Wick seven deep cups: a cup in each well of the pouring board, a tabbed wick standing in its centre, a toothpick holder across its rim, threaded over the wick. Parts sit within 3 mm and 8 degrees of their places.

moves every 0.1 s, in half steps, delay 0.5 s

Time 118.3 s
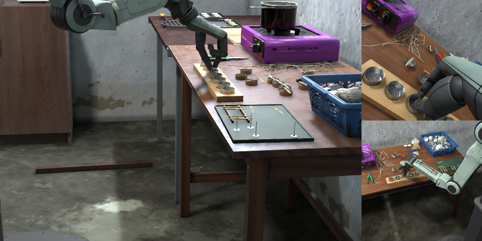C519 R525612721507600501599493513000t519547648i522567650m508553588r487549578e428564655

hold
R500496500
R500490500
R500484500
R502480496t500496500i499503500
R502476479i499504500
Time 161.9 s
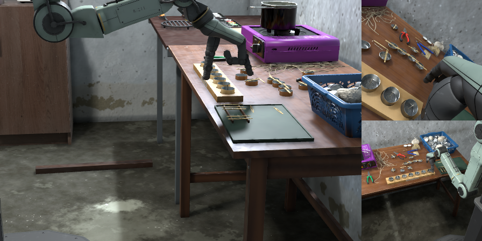C519 R534606665507600501599493513078t519490648i519622649m508553589r487548579e418567639

R503504469499480501500t500513501i500490501
R503504472499472501500t500511500i500490500
R503504475500466500500t500511500i500491500
R503504477500466503500t500510499i500490500
R502502479500468503500t501510494i500490498
R503502480500466500500t501511486i500489491
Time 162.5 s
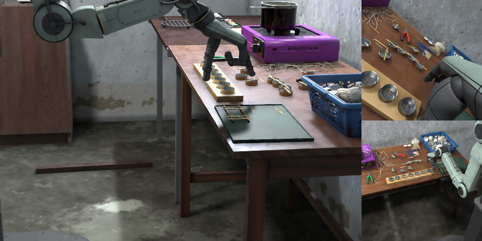C519 R534606662507600502598493518073t519494648i519621650m508553589r487548579e418567639

R502502482499466501500t502510482i501490486
R502502482499468501500t501506488i502491484
R503502483499468501500t501505493i502492489
R503504483499466501500t501507498i502491495
R503504483500466503500t501509499i502490499
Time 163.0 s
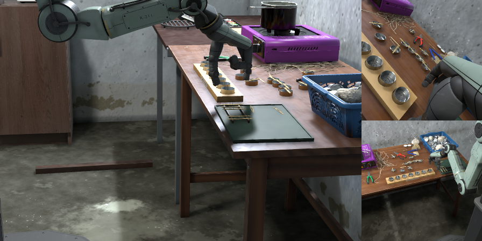C519 R535607656505600503589495546047t520512647i520603649m508553589r487548579e423566637

R502502484500468503500t500508500i501489500
R502502484499468501500i501490500
R502504484499466501500t500505500i500495500
R503504483499466501500t501507500i501495500
R503504483499468501500t500508500i500496500
